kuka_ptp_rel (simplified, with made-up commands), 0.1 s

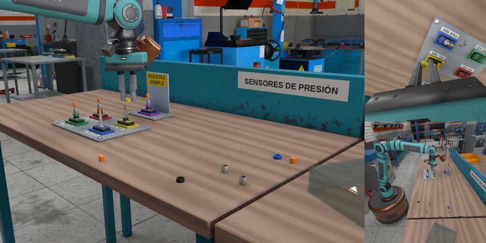R joints -12 15 85 0 80 -47, 795 149 106, 0 -1 -100, -85 52 0, 17. Camera 543 -873 296, 36 90 -25, 92 -38 -2

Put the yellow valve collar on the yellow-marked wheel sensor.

PTP_REL {A1 -0.72, A2 0.15, A3 -0.17, A4 0.08, A5 0.13, A6 0.49}
GRIP(0.0)
